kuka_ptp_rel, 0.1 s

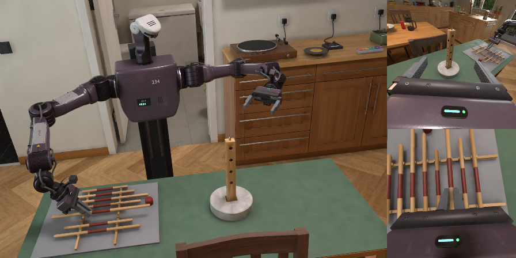R joints 87 55 -100 64 -66 39 -161, 569 -317 819, 6 60 -80, 100 -10 1, 10. L joints 109 120 -93 111 -41 49 -112, 430 427 1080, 70 -68 -23, -69 -72 0, 110. Torso joints 629. Base. Camera 1688 -63 1732, -87 14 -48, 20 98 -7

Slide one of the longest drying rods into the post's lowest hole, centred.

R: PTP_REL {A1 -0.39, A2 0.37, A3 2.43, A4 4.65, A5 1.78, A6 -3.37, A7 4.08}
R: GRIP(0.0)
L: PTP_REL {A1 0.01, A2 -0.07, A3 0.03, A4 -0.03, A5 -0.01, A6 -0.02, A7 0.05}
